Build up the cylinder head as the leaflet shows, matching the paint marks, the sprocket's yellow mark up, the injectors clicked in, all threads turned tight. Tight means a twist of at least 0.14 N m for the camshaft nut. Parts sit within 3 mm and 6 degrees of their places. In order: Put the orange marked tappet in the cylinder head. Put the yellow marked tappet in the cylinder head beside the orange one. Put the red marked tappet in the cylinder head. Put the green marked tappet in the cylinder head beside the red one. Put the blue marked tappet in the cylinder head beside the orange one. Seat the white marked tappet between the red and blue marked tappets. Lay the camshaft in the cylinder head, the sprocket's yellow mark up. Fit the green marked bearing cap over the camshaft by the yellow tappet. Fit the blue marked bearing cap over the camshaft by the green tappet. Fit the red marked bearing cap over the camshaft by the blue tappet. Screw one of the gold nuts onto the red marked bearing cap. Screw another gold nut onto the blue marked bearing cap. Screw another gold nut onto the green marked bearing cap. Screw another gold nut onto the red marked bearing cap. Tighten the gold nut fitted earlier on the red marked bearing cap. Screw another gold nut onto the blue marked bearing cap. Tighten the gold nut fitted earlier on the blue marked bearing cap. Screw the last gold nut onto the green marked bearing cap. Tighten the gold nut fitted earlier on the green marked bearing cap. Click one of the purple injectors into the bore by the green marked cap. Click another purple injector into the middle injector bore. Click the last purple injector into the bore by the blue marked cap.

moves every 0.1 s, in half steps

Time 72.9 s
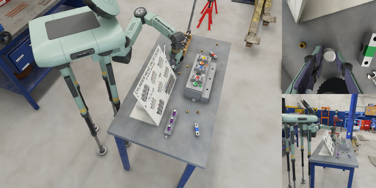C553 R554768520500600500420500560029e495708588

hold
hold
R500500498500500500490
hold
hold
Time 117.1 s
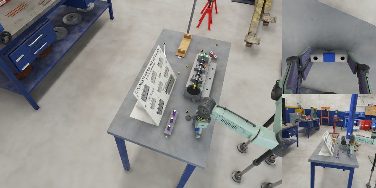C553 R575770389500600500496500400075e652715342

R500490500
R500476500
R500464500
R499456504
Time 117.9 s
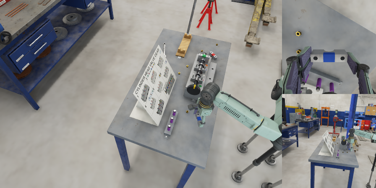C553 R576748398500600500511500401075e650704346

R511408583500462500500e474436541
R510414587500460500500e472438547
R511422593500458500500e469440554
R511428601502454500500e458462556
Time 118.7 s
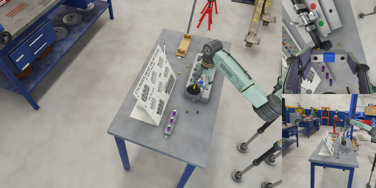C553 R581722443500600499572500431075e633685370

R513502618502446500500e448502572
R514510612502446500500e454502571
R511520583502460500500e463512553
R506524553502474500500e470524532
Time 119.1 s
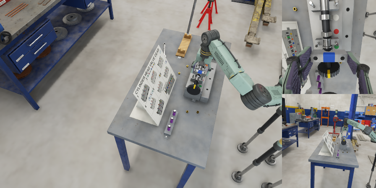C553 R584725463500600499591500459075e623685385

R503518523e483522512
Re493510504
R500498500500500500500
hold
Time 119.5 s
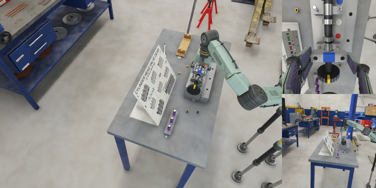C553 R584727465500600500592500462075e621688386

hold
R498506500500498500500
R496514499
R498522500
R500528500
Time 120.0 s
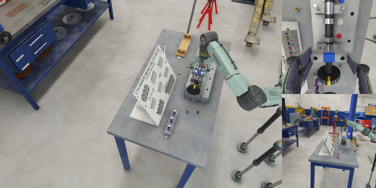C553 R583729465500600500593500462075e620689386

R500530500
R500528500
R500528500
R500526500e499508494
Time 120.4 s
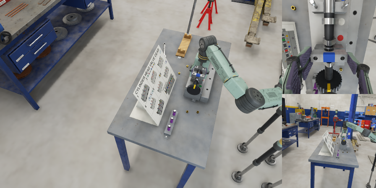C553 R583735465500600500593500462075e619693385

R500516500e501502496
Re502498499
R500500500
hold
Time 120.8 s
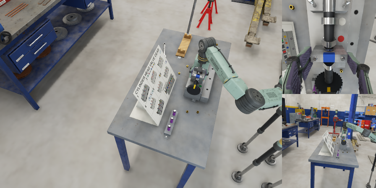C553 R583738465500600500593500462075e620693384

R500500500500500500510
hold
hold
hold
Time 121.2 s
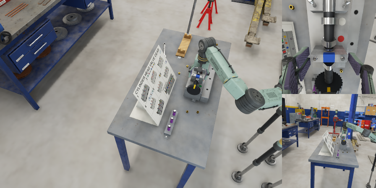C553 R583738465500600500593500462085e620693384

hold
hold
R500488500
R500472500
R500460500
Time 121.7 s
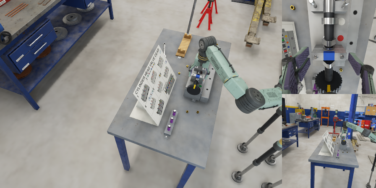C553 R583735465500600500593500462085e620692385

R500454502500500500507
R501452515e503474521
R502456533e498472534
R504466561e489478555
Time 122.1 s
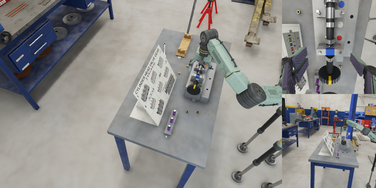C553 R583725468500600500593500462092e620687389

R505476583e484484574
R505488590e483490580
R505498581e487496571
R505510559e489502547
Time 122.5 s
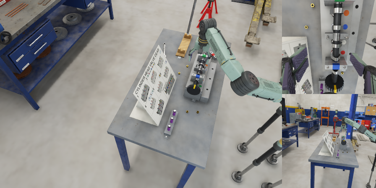C553 R584722484501600499593499462092e616685406

R503520531e493506521
R499516512
hold
hold
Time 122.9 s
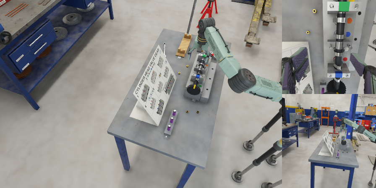C553 R585725491500600500593500462092e615686409

hold
B497497495
B489491481
B479482464
B470476450
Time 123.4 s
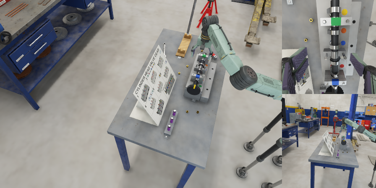C553 R595725500501600500591499458092e621686417

B467474445
B470476450
B479482464
B491492483
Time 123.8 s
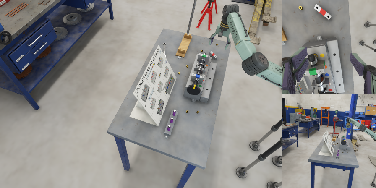C553 R627724524500600499584500445092e641685438

hold
hold
hold
hold
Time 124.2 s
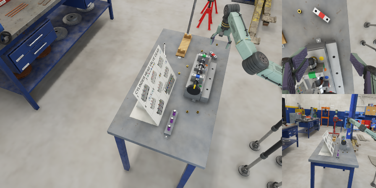C553 R627725524500600500583500445092e642686438

hold
R500500500
hold
hold
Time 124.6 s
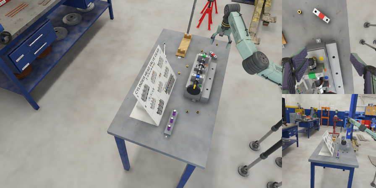C553 R628724525500600500583500445092e642685438

hold
R506500518500512500500
R512504538500526500500
R516522555500536500500
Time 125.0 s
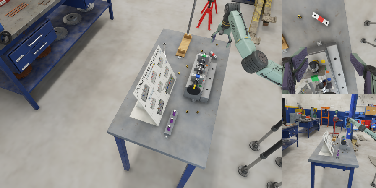C553 R629725528500600500578500437092e641687442

R517546559500542500500e494526550
R518572564502544500500e492536552
R516586561502542500500e491546547
R515596557500540500500e491552545
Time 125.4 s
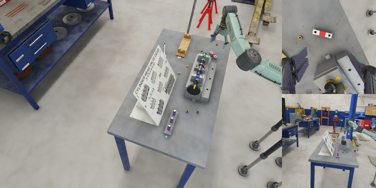C553 R633738542500600500555500416092e640694453

R515594551500536500500e493552539
R511574533502524500500e493542523
R506554518502512500500e494530509
R501528506502504500500
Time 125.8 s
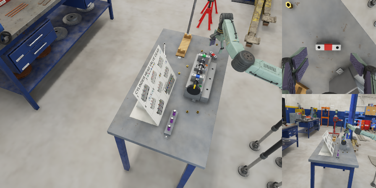C553 R635755549501600500538499407092e638703460

hold
R500500500
hold
R500502500
R500518500
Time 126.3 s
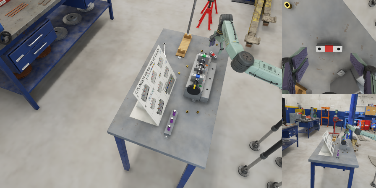C553 R635756550500600500538500407092e638704460

R498536500
R498548500
R500548500e495518497
R500544498
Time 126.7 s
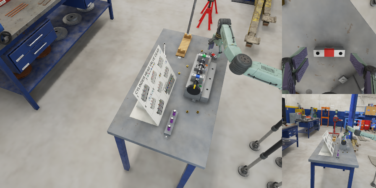C553 R635764550500600500538500407092e637708459

R500534500500500502474
R500520500
R500510500500500500500
hold
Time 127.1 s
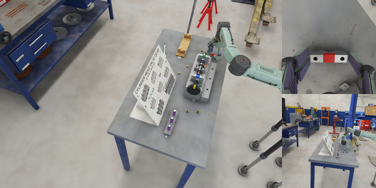C553 R635770550500600500538500407082e636711459

hold
hold
hold
hold
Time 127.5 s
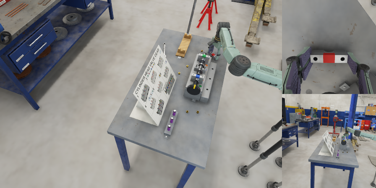C553 R635770549500600500538500407075e636711459

R500488500
R500474500
R500462500
R499454498e506474499
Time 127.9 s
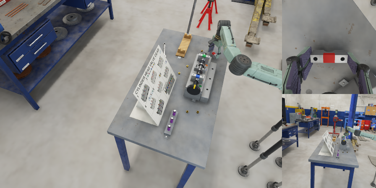C553 R635767549500600500538500407075e637709459

R491440488500496500500e505466487
R480428471500490500500e504460476
R468416453500482500500
R460410441500478500500
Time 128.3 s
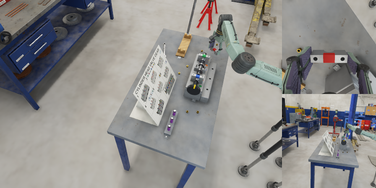C553 R632753545500600500542500409075e638701454

R454410436498476500500e506456450
R451412431498474500500e508456450
R448418426498472500500e509460447
R445430421500470500500e509466445
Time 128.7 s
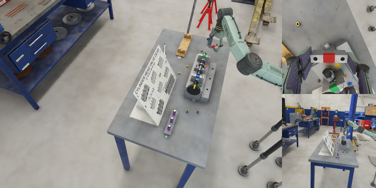C553 R622734531500600500558500419075e639692443

R440444416500468500500e508474442
R435456409500464500500e508480438
R434474404498464500500e507488438
R433488402498464500500e507494438
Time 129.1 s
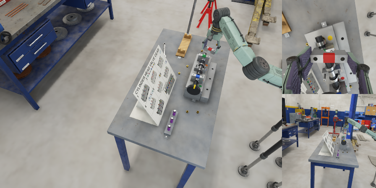C553 R609723512500600501577501436075e641688430

R434500406500464500500e506500442
R437510411500464500500e505506446
R451520431498474500500e501512461
R469524458498484500500e503510472
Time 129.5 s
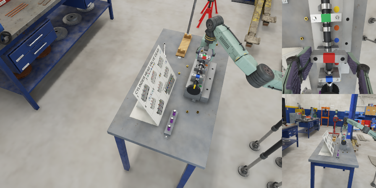C553 R595724491501600500591500459075e641689418

R486518482e501506486
R497506495500498502500
hold
hold
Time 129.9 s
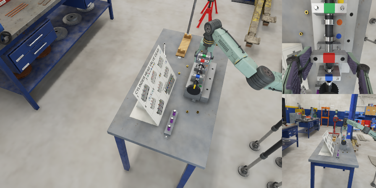C553 R593727489500600500593500462075e642690417

R500506500
R500516500
R500524500
R500528502
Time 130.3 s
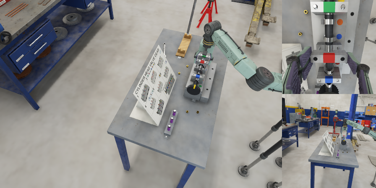C553 R593730489500600500593500462075e641691416

R500528502
R500528500
R500528498
R500526500
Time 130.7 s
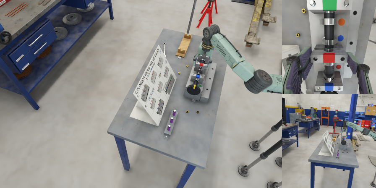C553 R593735489500600500593500462075e640694414

R500516500
R500504500
hold
hold
R500500500500500500510
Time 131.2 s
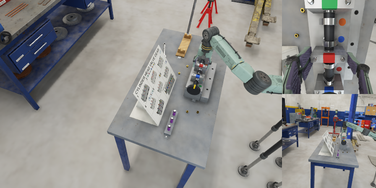C553 R593738489500600500593500462075e640696414

hold
hold
hold
hold
hold
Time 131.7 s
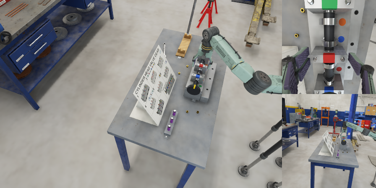C553 R593738489500600500593500462085e640696414

R500486500e505486503
R500470500
R502456500
R499454504500502500460
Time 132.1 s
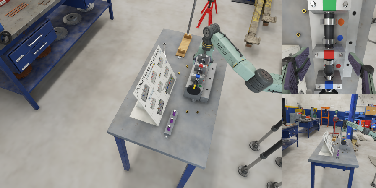C553 R593732489500600500593500462085e641692415

R493456521500508500460
R485462546500518500460
R475476580500534500460e491494599
R466492607500546500460e492504630
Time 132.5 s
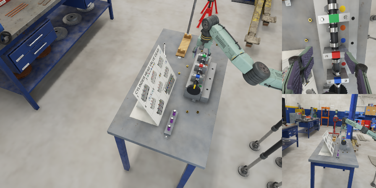C553 R590725495500600500588500453070e640690428

R465514613500548502462e494518638
R466540607500544502500e502532630
R472572584500534502500e503540591
R480600559500524502500
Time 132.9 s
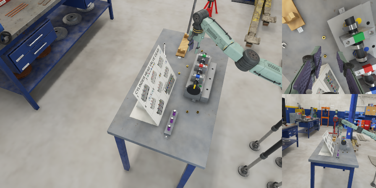C553 R583732520501600500566499425030e639696455

R488616532501514502500
R495620513501506502500
R498600501e480546471
R498570500e488530483
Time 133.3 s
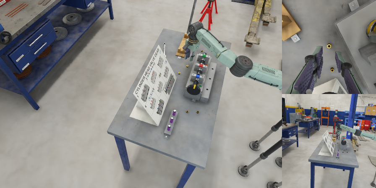C553 R581756524500600500561500421028e636708454

R500532500e496510491
hold
R500500498
hold
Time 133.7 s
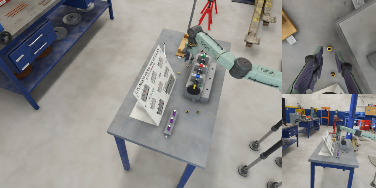C553 R581760524500600500561500421028e635709453

R500502500
R500516500
R499530498
R499538498500498500500
